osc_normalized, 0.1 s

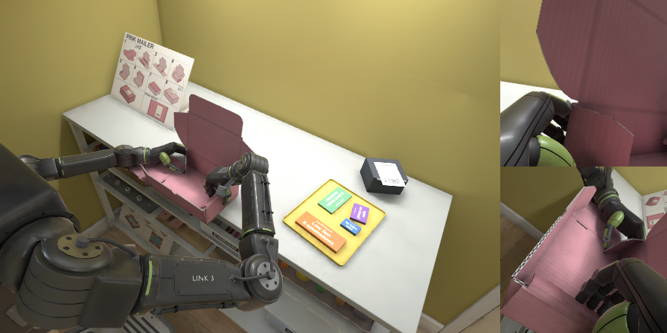R 486 -99 862, 2 4 -100, 3 100 4, 39, tips 15 18 125, 21 71 125, 4 73 125, -13 70 121, -28 68 109. L 549 96 844, 19 -89 -41, -88 3 -47, 46, tips 19 -17 124, 20 -78 125, 4 -78 125, -12 -73 122, -28 -75 109. Base. Camera 6 -512 1565, 63 40 -67, 58 -81 7

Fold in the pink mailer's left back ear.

[0.014, 0.006, 0.053, 0.091, -0.006, 0.003, 0.53, 0.000, 0.000, 0.000, 0.000, 0.000, 0.000, 0.000, 0.000, 0.000, 0.000, 0.000, 0.000, 0.000, 0.000, 0.000, 0.007, 0.003, 0.003, -0.004, 0.002, -0.001, -0.03, 0.000, 0.000, 0.000, 0.000, 0.000, 0.000, 0.000, 0.000, 0.000, 0.000, 0.000, 0.000, 0.000, 0.000, 0.000, 0.000, 0.000, 0.000]
